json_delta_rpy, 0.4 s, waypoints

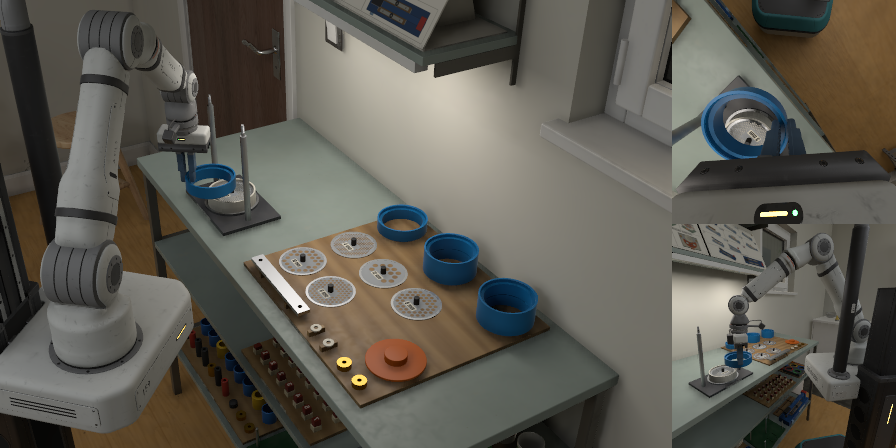R 14 545 119, 0 0 -100, -99 -17 0, 9. Base. Camera 764 -1030 1099, -20 81 -54, 97 25 0

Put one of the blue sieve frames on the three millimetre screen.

{"arm": {"position": {"x": 20.1, "y": 67.2, "z": -29.4}, "rotation": {"roll": 0.3, "pitch": 0.1, "yaw": 0.0}, "grip": 0.00}, "base": {"forward": -0.1, "left": 0.0, "turn_left": 0.0}}
